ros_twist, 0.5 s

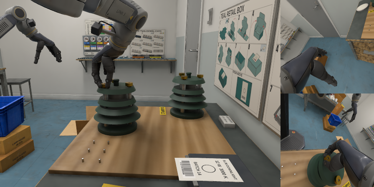R 402 -228 182, 0 1 -100, -6 100 1, 13, tips 11 33 123, 23 56 124, 8 66 125, -10 43 56, -22 42 51. L 435 274 224, 0 0 -100, -100 0 0, 96, tips 15 12 123, 21 -106 124, 4 -106 125, -13 -107 122, -28 -104 102. Base. Camera 1 -786 321, 69 68 -25, 70 -72 0

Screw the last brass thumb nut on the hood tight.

right_twist: {linear: {x: 0.000, y: 0.000, z: 0.000}, angular: {x: -0.01, y: 0.01, z: -0.06}}
right_gripper: {position: 0.000}
right_thumb: {thumb_x: 0.006, thumb_y: 0.006, thumb_z: -0.003}
right_index: {index_x: 0.001, index_y: 0.001, index_z: 0.000}
right_middle: {middle_x: -0.001, middle_y: -0.005, middle_z: -0.003}
right_ring: {ring_x: 0.000, ring_y: 0.000, ring_z: 0.000}
right_little: {little_x: 0.000, little_y: 0.000, little_z: 0.000}
left_twist: {linear: {x: 0.000, y: 0.000, z: 0.000}, angular: {x: 0.00, y: 0.00, z: 0.00}}
left_gripper: {position: 0.096}
left_thumb: {thumb_x: 0.000, thumb_y: 0.000, thumb_z: 0.000}
left_index: {index_x: 0.000, index_y: 0.000, index_z: 0.000}
left_middle: {middle_x: 0.000, middle_y: 0.000, middle_z: 0.000}
left_ring: {ring_x: 0.000, ring_y: 0.000, ring_z: 0.000}
left_little: {little_x: 0.000, little_y: 0.000, little_z: 0.000}
cmd_vel: {linear: {x: 0.000, y: 0.000}, angular: {z: 0.000}}
